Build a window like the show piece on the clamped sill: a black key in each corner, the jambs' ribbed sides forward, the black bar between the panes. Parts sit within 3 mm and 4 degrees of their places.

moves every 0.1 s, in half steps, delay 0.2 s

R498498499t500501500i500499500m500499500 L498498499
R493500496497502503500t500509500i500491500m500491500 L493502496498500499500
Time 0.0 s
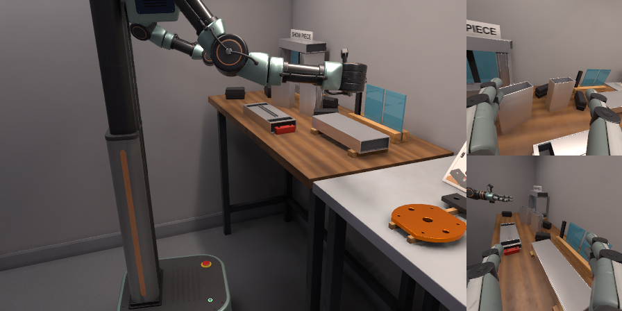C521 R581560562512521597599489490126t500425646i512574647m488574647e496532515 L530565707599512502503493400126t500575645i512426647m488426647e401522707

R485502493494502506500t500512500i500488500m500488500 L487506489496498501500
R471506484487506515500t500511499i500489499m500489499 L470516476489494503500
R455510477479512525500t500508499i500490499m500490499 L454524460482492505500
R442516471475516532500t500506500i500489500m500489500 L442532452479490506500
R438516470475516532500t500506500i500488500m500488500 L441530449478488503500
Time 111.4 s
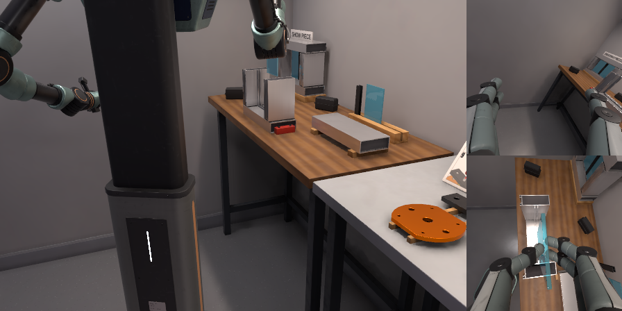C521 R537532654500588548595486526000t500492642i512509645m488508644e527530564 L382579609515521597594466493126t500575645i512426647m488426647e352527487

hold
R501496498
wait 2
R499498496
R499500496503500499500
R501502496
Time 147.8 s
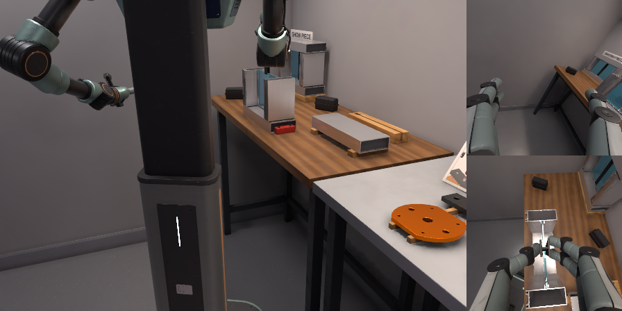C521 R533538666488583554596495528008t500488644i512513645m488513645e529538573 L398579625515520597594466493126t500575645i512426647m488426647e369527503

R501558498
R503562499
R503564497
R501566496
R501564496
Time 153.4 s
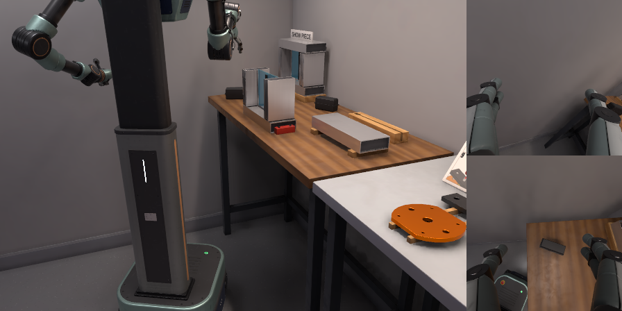C521 R491559769489584554596495528119t500432645i512568646m488567646e486544665 L356580729516521597594466492126t500575645i512426647m488426647e326527605

R504510499497504501500
R505528510493510502500
R508556520489518503500
R516580522484524503500
R520600523480530502500
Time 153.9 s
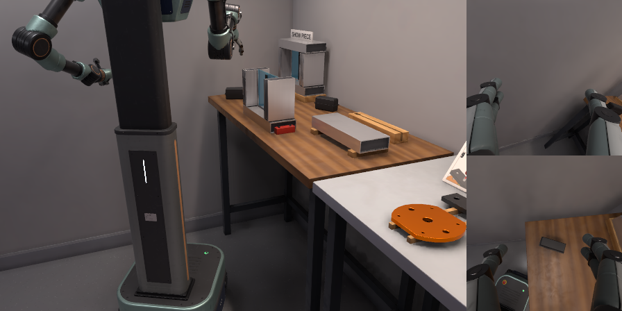C521 R492563769490585552597497523119t500432645i512568646m488567646e486543666 L356579728516520597594466492126t500575645i512426647m488426647e326527606

R524610523480532502500
R522606522481530500500
R520588521484526499500
R513564517488518498500
R508538509494512498500
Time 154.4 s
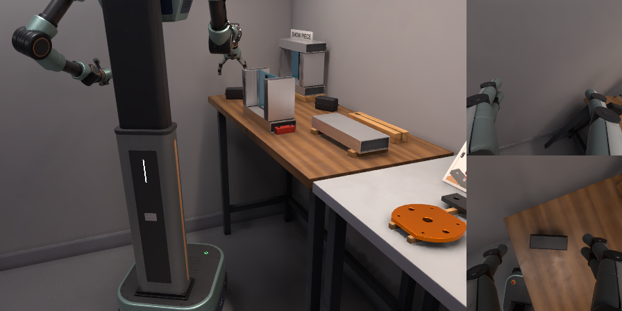C521 R497590775500593537600501498119t500432645i512568646m488567646e486539673 L356579728516520597594466492126t500575645i512426647m488426647e326527606

R504516501498506499500
hold
hold
hold
R502504494
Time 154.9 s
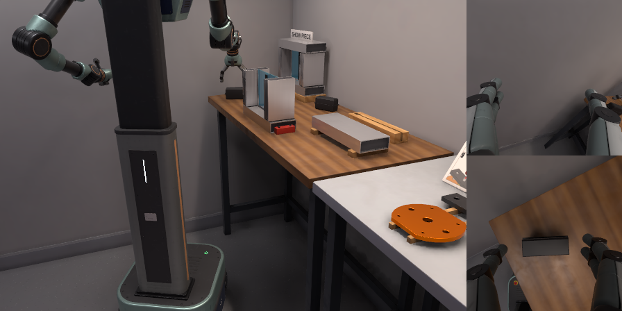C521 R499598777503594533599500490119t500432645i512568646m488567646e487534679 L356579728516520597594466492126t500575645i512426647m488426647e326527606

R502512492
R503526490
R504536489
R503540490
R502540494t500504500i500495500m500495500
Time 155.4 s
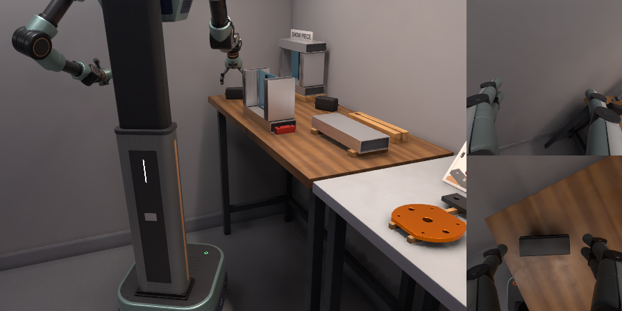C521 R499602776503595533599500490119t500432645i512568646m488567646e488535679 L356579728516520597594466492126t500575645i512426647m488426647e326527606

R501530498t500512500i500488500m500488500
R501520498i500488500m500488500
R501508498t500508500i500495500m500495500
Rt500498500
Rt500507502i500490501m500489501
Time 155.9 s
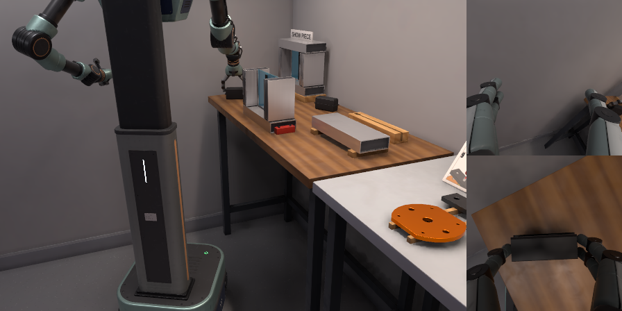C521 R500610775503594533599500490098t500442645i512557646m488557646e488534680 L356579728516521597594466492126t500575645i512426647m488426647e326527606

Rt500524502i500478501m500477501
Rt500536499i500470499m500470499
Rt500536498
Rt500540495i500469497m500468497
hold
Rt500538495
Rt500536496i500470497m500470497
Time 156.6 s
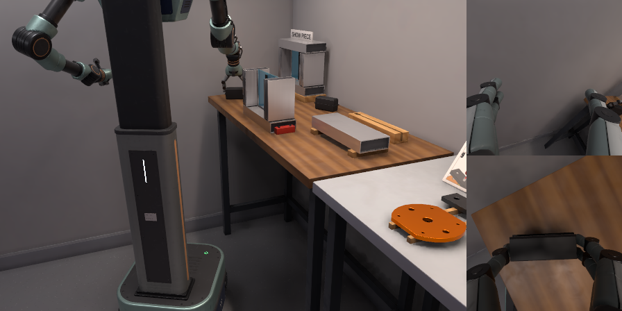C521 R500610775503594533599500490093t500443646i512553647m488553647e488534680 L356579728516520597594466492126t500575645i512426647m488426647e326527606

R501496498t500533498i500473498m500473498
R501492498t500530499i500476499m500475499
R501484498t500527499i500478499m500478499
R501474498t500525500i500480499m500480499
R501466498t500524500i500481499m500481499
R501462498t500523500
R501464498t500522501i500482500m500482500
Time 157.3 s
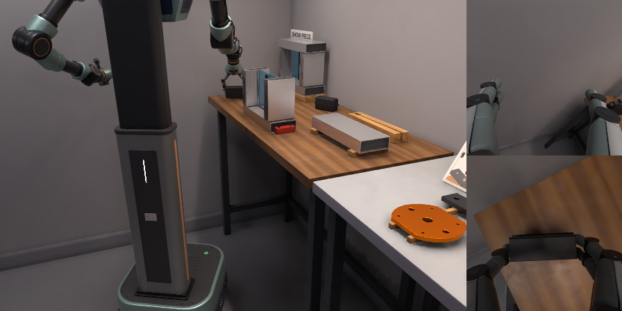C521 R500608775503594533599500490094t500442646i512553647m488553647e488534679 L356579728516521597594466492126t500575645i512426647m488426647e326527606

R501472498t500521501
R501484498i500483500m500483500
R501492498
Rt500522500
Rt500523500m500482500
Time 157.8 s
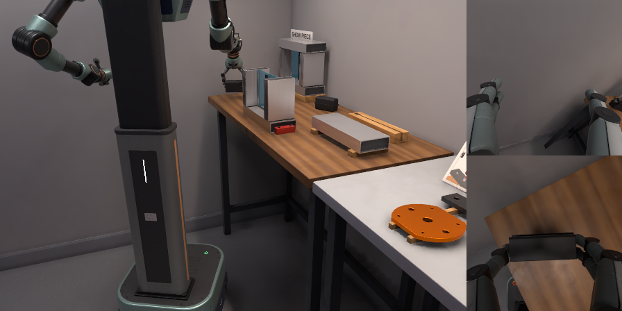C521 R500601775503594533599500490094t500442646i512553647m488553647e488536678 L356579728516520597594466492126t500575645i512426647m488426647e326527606

Ri500482500
B496498500
B485493500
B471486501
B461481501
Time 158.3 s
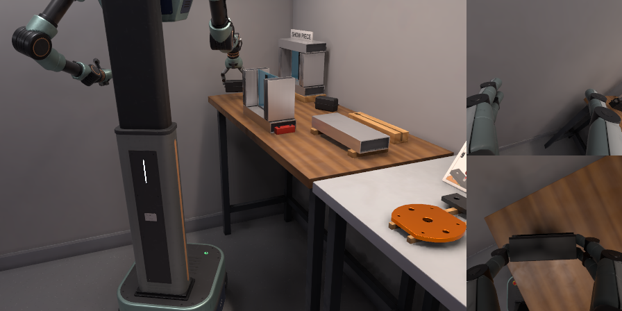C521 R500601775503595532599500490094t500442646i512553647m488553647e488536677 L356580727516521597594466492126t500575645i512426647m488426647e326527605

B458480501
B466484501
B481491501
hold
hold
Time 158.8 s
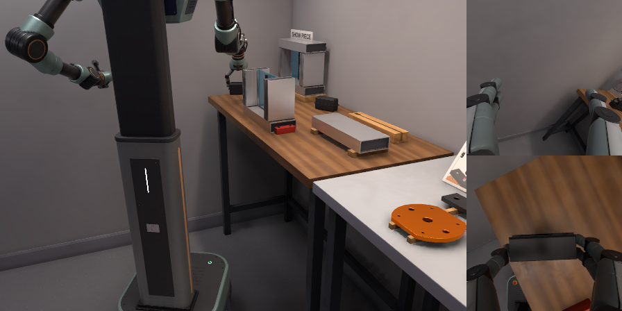C521 R506599752503594534600500490094t500442646i512553647m488553647e493536658 L362578704515520597594466492126t500575645i512426647m488426647e331527586

hold
hold
hold
hold
hold
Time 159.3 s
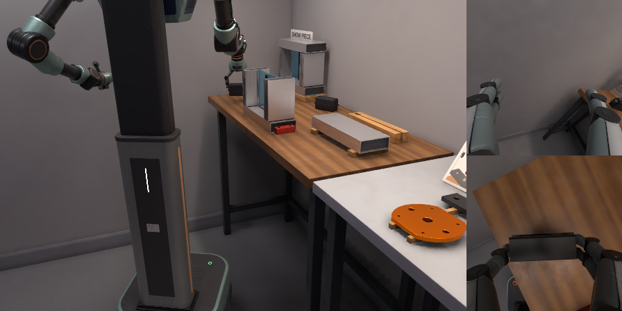C521 R504601757503595532600500490094t500442646i512553647m488553647e493535658 L361580709515521597594465493126t500575645i512426647m488426647e331527585

hold
hold
hold
R502486492502502501500
R505470478503504503500
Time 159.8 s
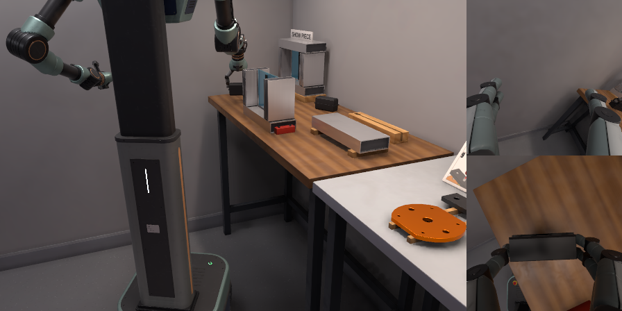C521 R505601755503594533600500490094t500442646i512553647m488553647e493535657 L361579707515521597594466493126t500575645i512426647m488426647e332527585

R510450463505508504500
R515432454507508504500
R520416444509508505500
R524408432509506505500
R527406425508498502500
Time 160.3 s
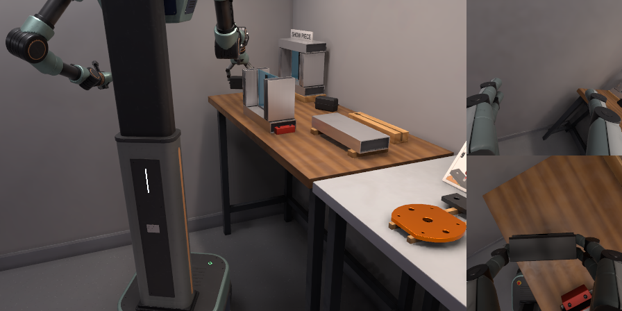C521 R507589748502593537599503485094t500442646i512553647m488553647e494541650 L361579707515520597594466492126t500575645i512426647m488426647e331527585

R529406417506492500500
R530414413504484499500
R532420407503478499500
R533430404497470497500
R535438400493466496500
